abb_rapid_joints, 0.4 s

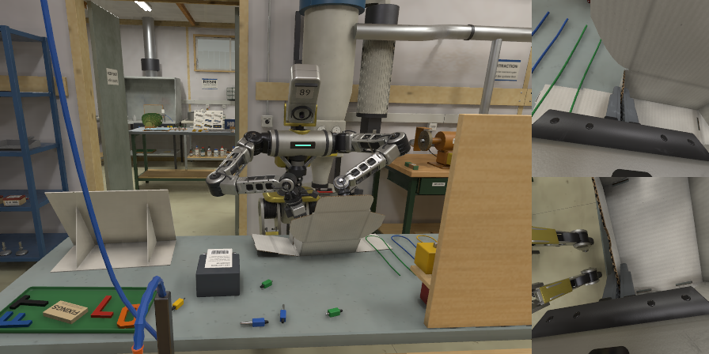R joints 56 37 -69 111 74 -80 -23, 385 -59 37, -2 34 -94, 100 0 -2, 3. L joints 100 26 -126 114 33 -66 113, 507 98 64, 72 1 -69, 1 -100 0, 3. Torso joints 397. Base. Camera 1518 -404 550, -96 16 -25, 16 99 2
T_ROB_R: MoveAbsJ [56.1,37.0,-68.6,111.0,73.7,-80.5,-23.0], vmax, fine, tool0;
T_ROB_R: g_MoveTo 2.9;
T_ROB_L: MoveAbsJ [99.7,25.8,-126.1,113.7,33.2,-66.1,113.0], vmax, fine, tool0;
T_ROB_L: g_MoveTo 3.1;
Set_torso [396.7];
Set_base [0.0,0.0,0.0];

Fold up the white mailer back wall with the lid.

T_ROB_R: MoveAbsJ [56.4,36.8,-68.5,110.8,73.0,-80.3,-21.9], vmax, fine, tool0;
T_ROB_R: g_MoveTo 0.0;
T_ROB_L: MoveAbsJ [91.7,26.1,-126.6,116.8,16.8,-75.1,119.1], vmax, fine, tool0;
T_ROB_L: g_MoveTo 3.2;
Set_torso [393.8];
